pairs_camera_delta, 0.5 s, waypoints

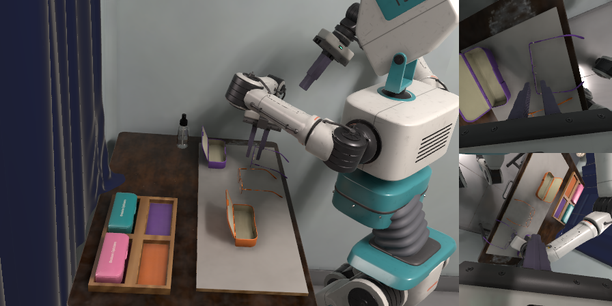R 230 -207 1646, -60 78 16, -69 -40 -60, 0. L 82 4 1840, -22 84 49, 96 27 -2, 24. Base. Camera 940, 10 -87 -48

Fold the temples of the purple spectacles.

R: position x=+0 y=+0 z=+0 | L: position x=-1 y=+6 z=+3 rotation rx=+0.6 ry=-0.1 rz=+0.2 grip=-24 | base forward=+0 left=+0 turn_left=+0.0
